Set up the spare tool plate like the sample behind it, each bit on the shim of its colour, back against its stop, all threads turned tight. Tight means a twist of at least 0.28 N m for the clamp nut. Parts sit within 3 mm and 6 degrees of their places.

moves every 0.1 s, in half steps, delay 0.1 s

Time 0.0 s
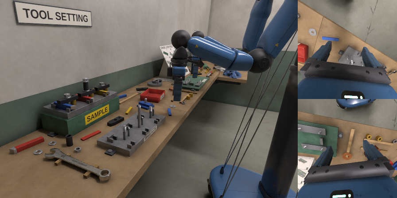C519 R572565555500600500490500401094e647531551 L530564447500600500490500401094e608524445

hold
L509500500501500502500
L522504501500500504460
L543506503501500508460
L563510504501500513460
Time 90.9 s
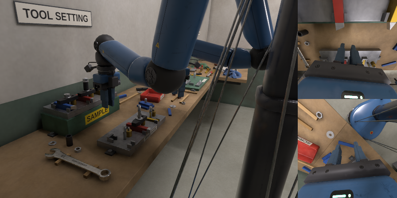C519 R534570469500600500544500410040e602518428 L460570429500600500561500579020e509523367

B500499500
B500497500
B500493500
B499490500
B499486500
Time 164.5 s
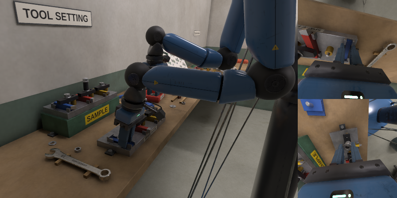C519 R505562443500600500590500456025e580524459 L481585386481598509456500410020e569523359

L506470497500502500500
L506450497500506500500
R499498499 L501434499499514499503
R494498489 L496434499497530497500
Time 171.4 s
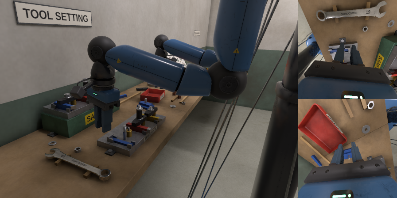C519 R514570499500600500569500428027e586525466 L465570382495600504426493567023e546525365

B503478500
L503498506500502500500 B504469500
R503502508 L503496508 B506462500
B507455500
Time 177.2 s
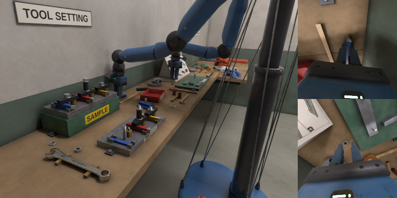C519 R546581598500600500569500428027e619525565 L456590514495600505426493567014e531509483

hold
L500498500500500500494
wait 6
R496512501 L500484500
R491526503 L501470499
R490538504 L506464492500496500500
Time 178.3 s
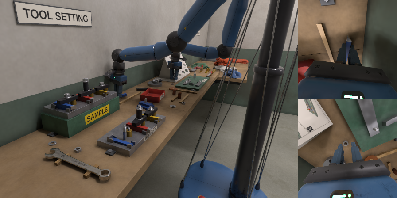C519 R546583599500600500569500428027e618525565 L456588514495600505426493567013e531509483

R490542504 L510458479500492500500
R493534501 L520452449500484500500
R497522500500500500486 L533450420499474499500
R501510499 L543454398500464497500
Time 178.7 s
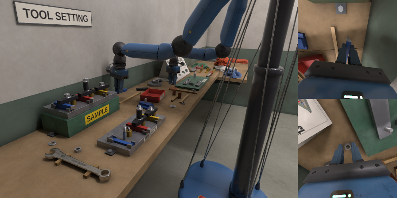C519 R544591599500600500569500428027e616525566 L459579507494600504420493560013e537514479

L546458387500458497500
L549462381499452499500
L549464381497448497500
L547466383499446496500
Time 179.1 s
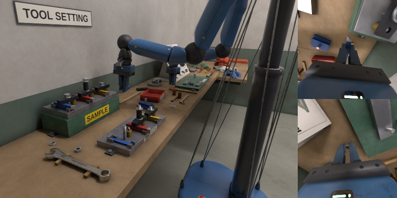C519 R544591599500600500569500428018e616525566 L469570482494600502405494531013e550520469

L547466383499446496500
R500500500500500500492 L545468380500444497500
L539472377500442497500
L533476374499442496500
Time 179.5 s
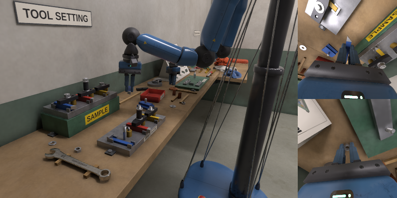C519 R544591599500600500569500428018e616525566 L479562456496600500401496489013e558523463

L529478373499442496500
L521482370500442497500
L513488369500444497500
L505492369499446499500
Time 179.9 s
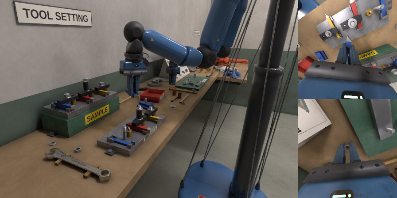C519 R544591599500600500569500428018e616525566 L485558428498600500414498448013e558523457

L499496368500448500500
L497506368501452499500
L494520371501454499500
L494544388499462499500
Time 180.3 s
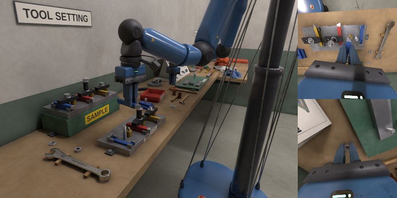C519 R544591599500600500569500428018e616525566 L484559400500600500440500420013e550519445

L495564412499472499500
L497572449499484501500
L497566480499492501500
L500550497
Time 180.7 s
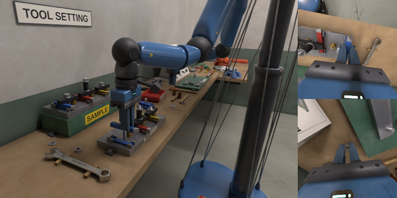C519 R544591599500600500569500428018e616525566 L484573384501600500455501411013e545514436

L500530500
L500514500
hold
hold
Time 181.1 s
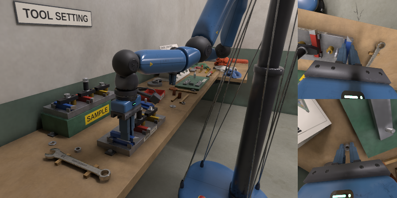C519 R544591599500600500569500428018e616525566 L483579384500600500456500410013e544513435

hold
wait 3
R500488500
R500474500
R500466494500496500500
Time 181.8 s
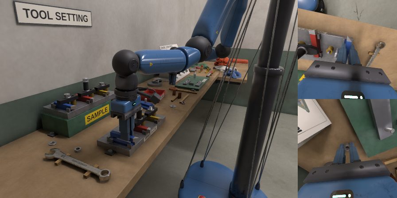C519 R544591599500600500569500428018e616525566 L483579384500600500456500410013e544513435

R499462484500486500500
R493456462500466500500
R488454439500448500500
R486456424500430500500
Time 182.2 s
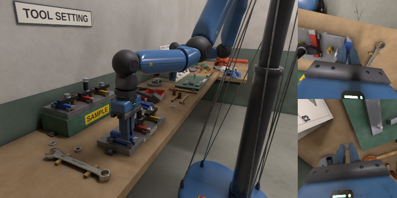C519 R543582595500600500578500437018e617525565 L483579384500600500456500410013e544513435

R486460418501418499500
R486466418501412501500
R485470422500410500500
R485474425500412500500
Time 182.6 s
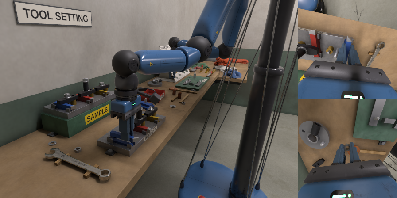C519 R540573577500600502600501492018e618525562 L483579384500600500456500410013e544513435

R485474425500412500500 L501498501
R488474425500412500500
R485472425499412501500
R485472422499412501500
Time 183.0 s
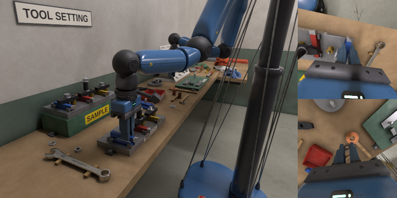C519 R536567561499600502583500556018e616525561 L483579384500600500456500410013e544514435

R485472419500412503500
R485472422500418503500
R486472426500428500500
R488476436499442499500
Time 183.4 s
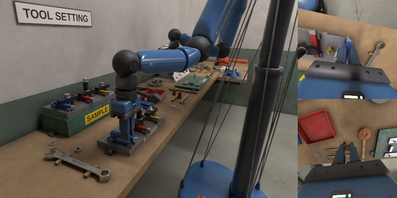C519 R533561543496600501531500595018e611524558 L483579384500600500456500410013e544514435

R492482449497458500500
R495488466499474501500
R497492480500484500500
R499496490
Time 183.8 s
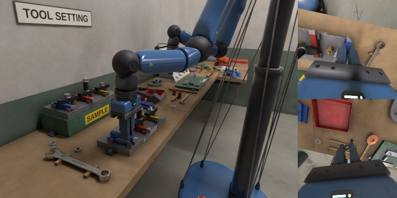C519 R531557532496600499497501600018e606523555 L483579384500600500456500410013e544514435

R500498497
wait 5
R501500501
hold
R501498501
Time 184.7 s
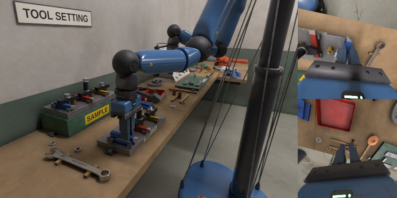C519 R531557531497600499494501600018e605523554 L483579384500600500456500410013e544514435

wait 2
L500500503
L500504506
L500506506
L500508503
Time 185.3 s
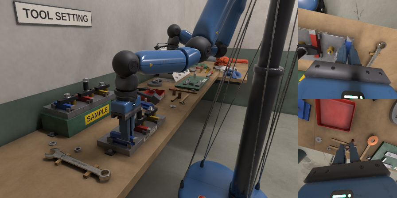C519 R531557531497600499494501600018e605523554 L483579385500600500456500410013e544514436

L500508503
L500504503
L503502503
L501500499
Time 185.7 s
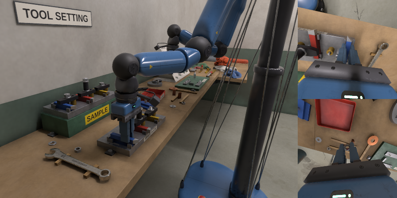C519 R531557531497600499494501600018e605523554 L483581385500600500456500410013e545514436

L499498496
L499498499
L501502501
L500504503
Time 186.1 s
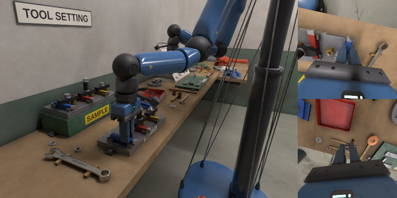C519 R531557531497600499494501600018e605523554 L483581385500600500456500410013e544514436

L499504501
L494504503
L494502503
L496498501
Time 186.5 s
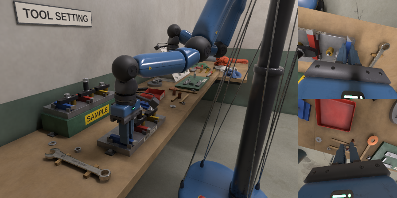C519 R531557531497600499494501600018e605523554 L483583385501600500456500410013e544513436

hold
L496498501
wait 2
L497498500
L500500500501500501510
L500500500501500501508
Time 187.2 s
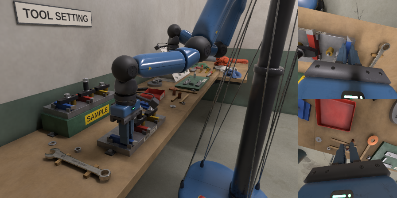C519 R531557531497600499494501600018e605523554 L483583385501600500455500410013e544513435

hold
R500500500
hold
hold
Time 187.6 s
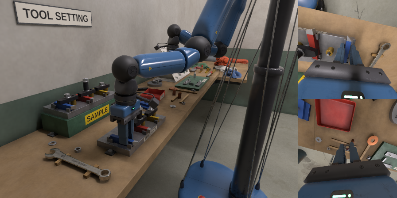C519 R531557531497600499494501600018e605523554 L483583385500600500455501410021e544513435

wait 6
R501500504500510500500 L501488499
R504502510500526500500 L501470499
R508502517500548500500 L500440500
R511502523500566500500 L500418506500498500500
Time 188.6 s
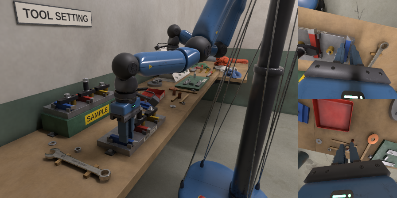C519 R531557532497600499504501600018e606523555 L483580385500600500455500410021e544514436

R514504526500578500500 L501412527500496500500
R514504526500586500500 L504418552500494500500
R511502523499586501500 L504442583501492499500
R510504521499586501500 L504470612501488499519
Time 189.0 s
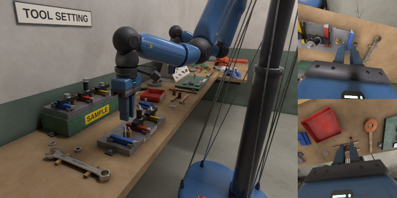C519 R534558537497600501557501582018e609524556 L483562391500600500458500409021e546515439

R510504521499588499500 L505494624500486500500
R510502521499588499500 L505506627500486500500
R511502520497586500500 L505510627501486499500
R511502517499586501500 L505512627501484499500
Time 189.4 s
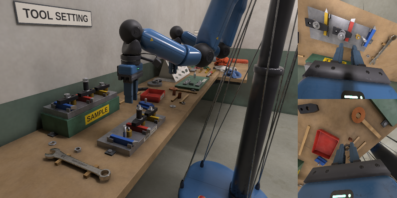C519 R536559542498600502596502529018e612524557 L484558416500600500467500406034e553521451

R510504518499586501500 L506514626501484499500
R510504518497588500500 L506514626503484500500
R510502518497588500500 L506514626501482501500
R510502518497586500500 L505514627500482500500
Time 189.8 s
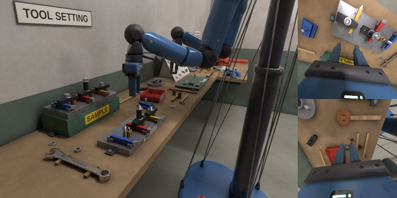C519 R538559546498600501593502464018e614525559 L486561444500600500478500402040e561523460

R511502520497586500500 L505514627501482499500
R510504521497588500500 L503514626503482500500
R510504521499588499500 L505514627501482501500
R511502520499586499500 L506514629501482501500
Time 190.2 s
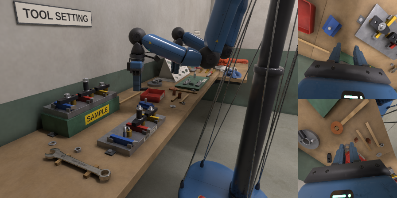C519 R540560550499600500552501414018e617525560 L487564471500600500492500400040e564524465

R513502521500586500500 L506514626503482500500
R511504523500584500500 L506514626501482499500
R510504521499574499500 L505512627501482499500
R510502518499558499500 L503512629501482501500
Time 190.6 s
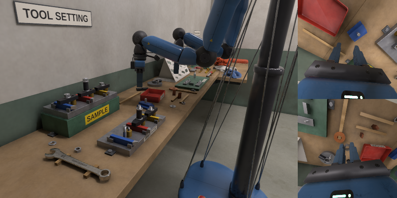C519 R543561555499600501489500401018e619525560 L488566498500600499505499400040e561523471

R507502513500540500500 L503512629501482501500
R504502507500524500500 L505512627503484500500
R501500504500512500500 L506514626503486500500
L506516626501486501500
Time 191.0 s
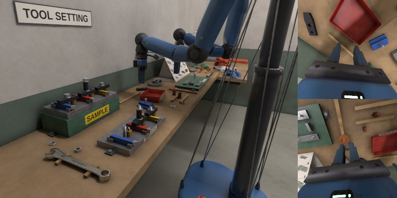C519 R544561558500600500457500410018e621525561 L489569525500600500518499402040e555521481

L505518622500486500500
L505524610501488499500
L504532586503492500500
L502536559501496501500
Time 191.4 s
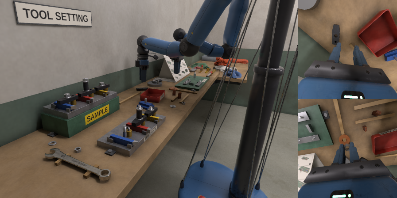C519 R544561558500600500456500410018e621525561 L491573551500600499527499404040e547514495

L503530531501498501500
L501522510
L501512501
hold
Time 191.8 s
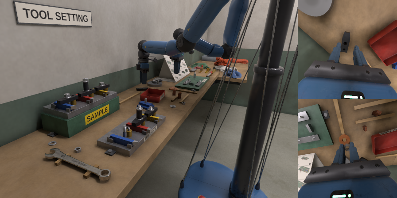C519 R544561558500600500456500410018e621525561 L491580559500600500529500404040e545510501

L500500500
hold
hold
hold
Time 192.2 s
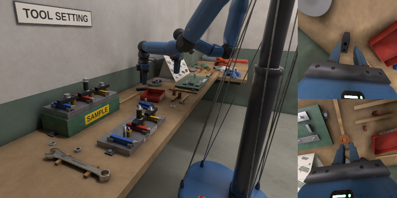C519 R544561558500600500456500410018e621525561 L491581559500600500529500404040e545511501

L497514503
L493528504
L490534504
L490538504
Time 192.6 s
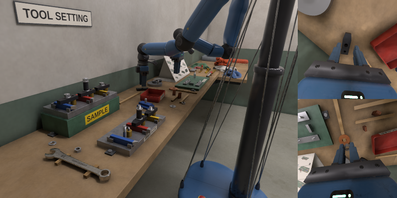C519 R544561558500600500456500410018e621525561 L490585560500600500529500404040e544509502

L494532503
L499522501
hold
hold
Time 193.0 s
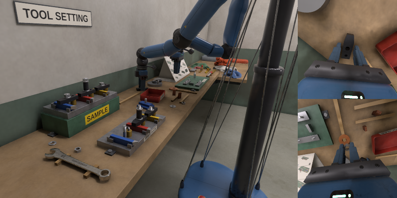C519 R544561558500600500456500410018e621525561 L489591560500600500529500404040e541507505

L500500500500500500482
hold
hold
L500498500
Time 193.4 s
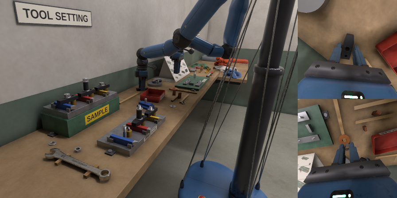C519 R544561558500600500456500410018e621525561 L489591560500600500529500404030e541506505

hold
hold
L500498500500500500491
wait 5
L499496501
hold
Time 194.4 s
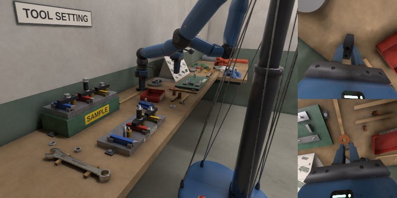C519 R544561558500600500456500410018e621525561 L489591560500600500529500404028e541506505

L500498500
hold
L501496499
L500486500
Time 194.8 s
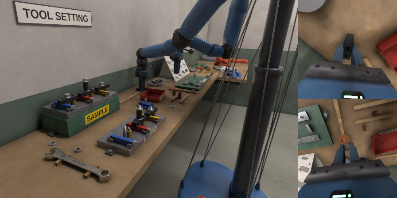C519 R544561558500600500456500410018e621525561 L489591560500600500529500404028e540506505

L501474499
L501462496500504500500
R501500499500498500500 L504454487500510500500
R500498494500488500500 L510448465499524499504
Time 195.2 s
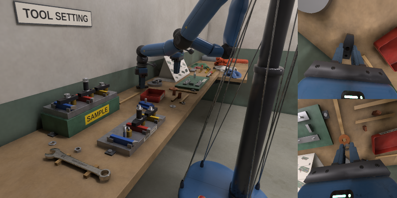C519 R544561558500600500456500410018e621525561 L489586560500600500528500404028e542508503

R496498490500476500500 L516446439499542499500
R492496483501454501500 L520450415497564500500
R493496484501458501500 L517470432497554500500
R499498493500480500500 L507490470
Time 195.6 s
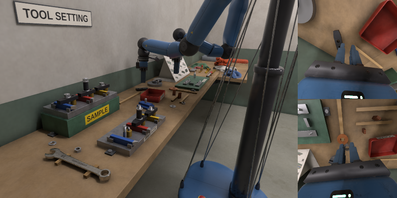C519 R543561556500600500475500403018e620525560 L492574548499600500498500400022e549516493

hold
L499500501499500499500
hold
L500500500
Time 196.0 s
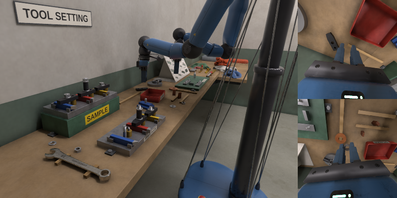C519 R543561555500600500483500401018e620525560 L493573544500600499487499401022e551517490

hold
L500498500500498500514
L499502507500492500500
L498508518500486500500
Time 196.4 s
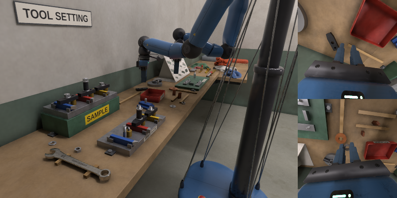C519 R543561555500600500483500401018e620525560 L492573544500600499488499401022e551517491

L497512528500474500500
L497514534501464501500
L496512535501462501500
L497512531501464499500
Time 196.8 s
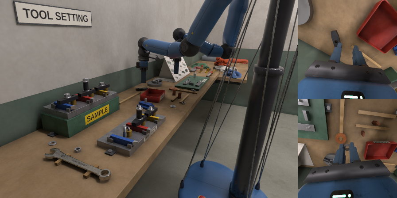C519 R543561555500600500483500401018e620525560 L492575550500600499507499400036e549515494

L497512531503466500500
L496514530501470501500
L496512521500480500500
L499512510500492500500
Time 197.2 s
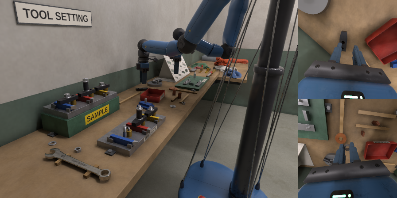C519 R543561555500600500483500401018e620525560 L491579557500600500532500405036e546511499

hold
L501502499
hold
hold
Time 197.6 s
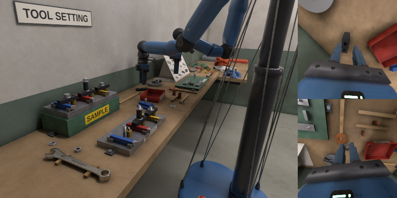C519 R543561555500600500483500401018e620525560 L491580558500600500536500407036e545511500

hold
L496514501
L491528506
L490536504
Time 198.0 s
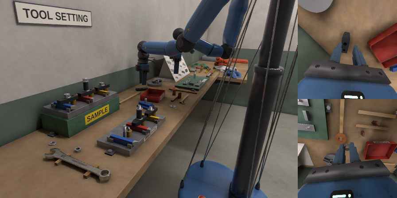C519 R543561555500600500483500401018e620525560 L490582558500600500535500407036e544510501

L490538504
L494532503
L499520501
L501512499
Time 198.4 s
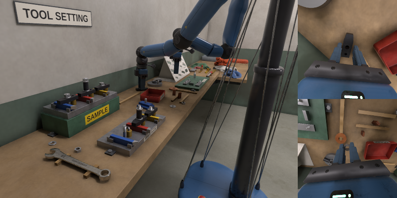C519 R543561555500600500483500401018e620525560 L488589559500600500535500407036e541507504

hold
hold
L500498500500500500486
hold
hold
